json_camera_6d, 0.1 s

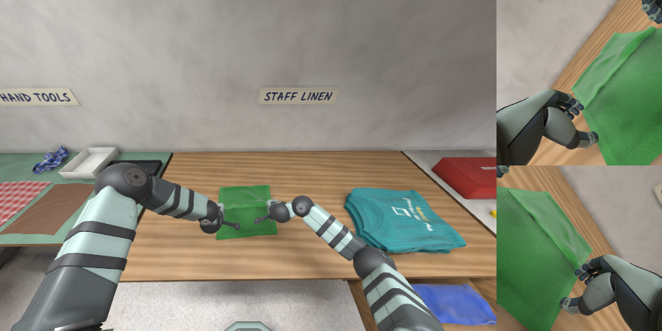R 100 221 760, 3 73 68, -5 -68 73, 44, tips 13 11 104, 18 68 106, 3 68 105, -11 68 102. L -116 228 746, 0 66 75, 7 75 -66, 43, tips 12 -11 105, 17 -67 105, 3 -68 105, -11 -68 102. Base. Head 0 42. Camera 1534, 0 -74 -67
{"right": {"position": [0.100, 0.221, 0.760], "rotation": [-0.998, 0.053, -0.019, -0.050, -0.676, 0.735], "gripper": 0.044, "thumb": [0.013, 0.011, 0.104], "index": [0.018, 0.068, 0.106], "middle": [0.003, 0.068, 0.105], "ring": [-0.011, 0.068, 0.102]}, "left": {"position": [-0.116, 0.228, 0.746], "rotation": [0.998, -0.048, 0.048, 0.068, 0.749, -0.659], "gripper": 0.043, "thumb": [0.012, -0.011, 0.105], "index": [0.017, -0.067, 0.105], "middle": [0.003, -0.068, 0.105], "ring": [-0.011, -0.068, 0.102]}, "base": [0.000, 0.000, 0.000], "head": [0.001, 0.732]}

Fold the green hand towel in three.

{"right": {"position": [0.103, 0.246, 0.743], "rotation": [-0.998, 0.046, -0.033, -0.056, -0.669, 0.741], "gripper": 0.048, "thumb": [0.013, 0.009, 0.104], "index": [0.017, 0.070, 0.106], "middle": [0.003, 0.071, 0.105], "ring": [-0.011, 0.070, 0.102]}, "left": {"position": [-0.114, 0.254, 0.730], "rotation": [0.997, -0.047, 0.056, 0.073, 0.704, -0.707], "gripper": 0.047, "thumb": [0.013, -0.009, 0.105], "index": [0.017, -0.070, 0.105], "middle": [0.003, -0.070, 0.105], "ring": [-0.011, -0.071, 0.102]}, "base": [0.000, 0.000, 0.000], "head": [0.001, 0.733]}
